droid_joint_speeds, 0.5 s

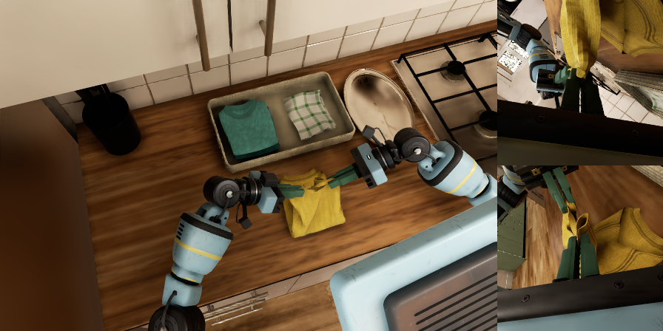R joints 100 31 -58 89 -64 62 163, 559 -12 1032, -4 91 -42, 88 -17 -45, 4. L joints 102 39 -61 85 -51 68 -29, 561 83 1032, -10 -91 -41, 89 11 -45, 4. Torso joints 376. Base. Camera 261 309 1944, 40 -13 -91, -29 -96 1

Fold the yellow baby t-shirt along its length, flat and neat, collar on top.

[0.06, -0.13, -0.09, -0.37, 0.16, 0.16, 0.29, 0.98, 0.07, -0.16, -0.11, -0.37, 0.09, 0.18, 0.34, 0.99, 0.000, 0.000, 0.000, 0.000]
